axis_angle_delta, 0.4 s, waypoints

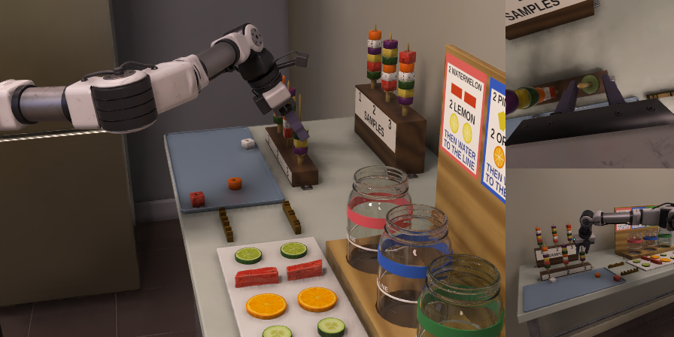R 846 200 110, 49 11 -86, 22 -97 0, 46. Base. Camera 839 -1265 643, -6 92 -39, 100 5 -4

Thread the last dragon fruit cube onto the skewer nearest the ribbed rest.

position: -2.8 -0.2 0.0; rotation: 0.00 0.02 1.00 1.5; gripper: 3.6
base: 0.0 0.0 0.0
